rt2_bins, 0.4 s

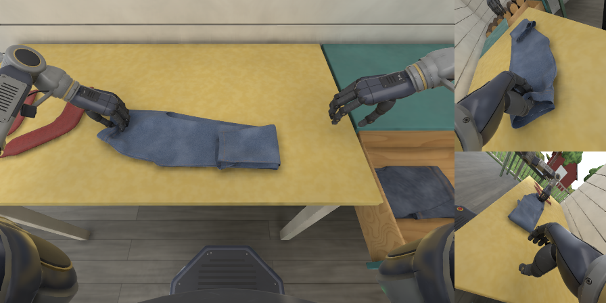R 446 -310 908, 1 18 -98, 4 98 18, 60, tips 15 9 124, 21 84 125, 4 84 125, -13 84 122, -28 87 109. L 497 335 816, 0 -4 -100, 0 100 -4, 0, tips 16 -45 121, 21 -60 124, 4 -59 123, -13 -58 121, -27 -61 109. Base. Head 0 58. Camera 101 0 1314, 53 0 -85, 0 -100 0

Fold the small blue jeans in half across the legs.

0 128 128 128 128 128 128 95 128 128 128 128 128 128 128 128 128 128 128 128 128 128 128 128 127 128 128 128 128 255 128 127 128 128 129 128 128 130 128 128 129 128 128 129 128 128 128 128 128 128
